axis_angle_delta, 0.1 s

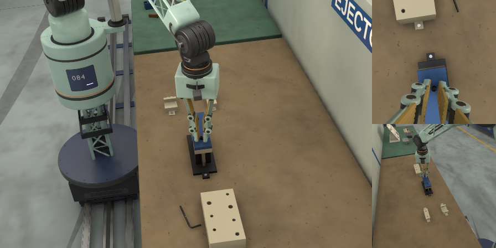R 892 360 997, 0 0 -100, -41 -91 0, 15. Base. Camera 1993 101 1944, -77 15 -62, 25 97 -7

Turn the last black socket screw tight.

position: 0.0 0.0 0.0; rotation: 0.01 -0.01 1.00 1.7
base: 0.0 0.0 0.0
